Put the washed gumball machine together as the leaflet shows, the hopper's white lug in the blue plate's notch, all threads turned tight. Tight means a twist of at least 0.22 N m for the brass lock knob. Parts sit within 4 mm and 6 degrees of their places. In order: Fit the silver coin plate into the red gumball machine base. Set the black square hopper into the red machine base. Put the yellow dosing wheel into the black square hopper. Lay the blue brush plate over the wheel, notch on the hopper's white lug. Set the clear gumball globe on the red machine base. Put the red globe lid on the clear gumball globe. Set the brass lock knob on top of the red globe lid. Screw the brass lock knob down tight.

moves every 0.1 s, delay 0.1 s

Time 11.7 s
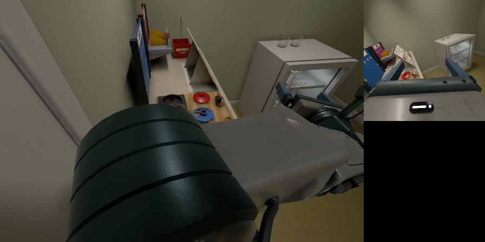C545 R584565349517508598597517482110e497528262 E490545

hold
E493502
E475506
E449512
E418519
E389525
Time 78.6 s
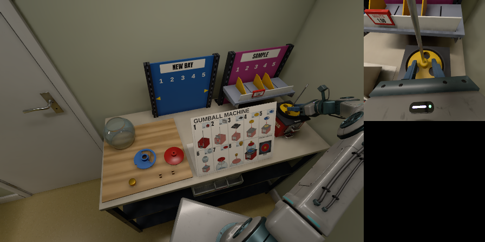C549 R648651409466566567589500546038e615575309 E515549

R500478477499501499500e497473480
R485485473498504499500
R472491469498507498500
R464494465497509498500
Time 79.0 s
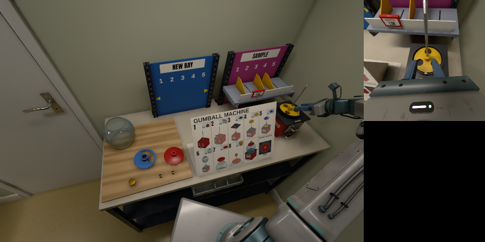C549 R646643399469568567591500542038e611560299 E515549

R461495462496509498500
R460495462496509498500
R460495462496509497522
R461495462496509498500
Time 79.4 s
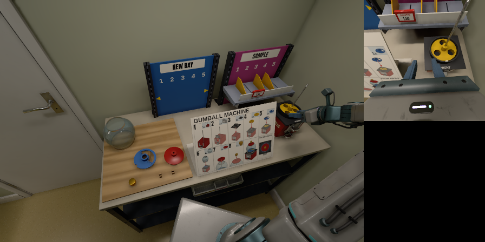C549 R631641383481572567595497530038e598541287 E515549

R460495462496509498500
R460496463496509498500
R458495465496509498500
R456495468496509498500
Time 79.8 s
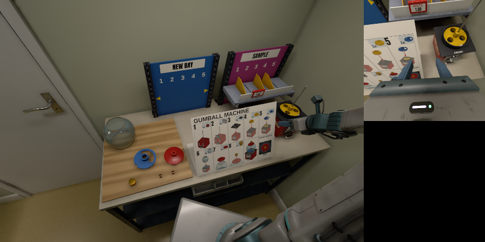C549 R614638368493575565598495517060e583529277 E515549

R454495471496509497500
R452495475496510497500
R450494484496509498500
R448494495496508498500
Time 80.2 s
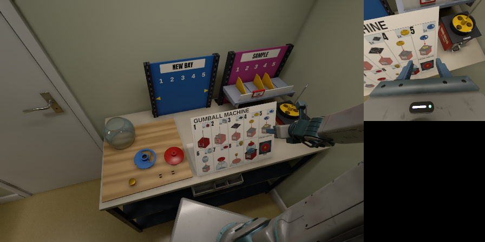C549 R595636356505579561600491503060e562522269 E515549

R449495504497506498500
R450496506497505498500
R451496505498505498500
R449496503498505499500
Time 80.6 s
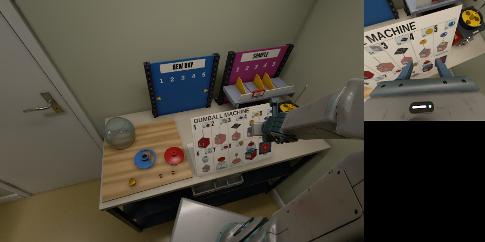C549 R575633356513581557599488494060e550520265 E515549

R446496501497504499500
R445496497497504499500
R445496493497504499500
R447496488498505499500
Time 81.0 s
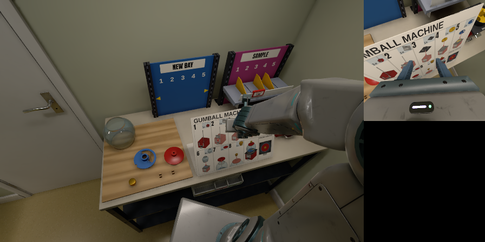C549 R552631356519583553598485488060e543520262 E515549

R448496485498505499500
R448496483497505498500
R448496484497505498500
R447498490497505499500
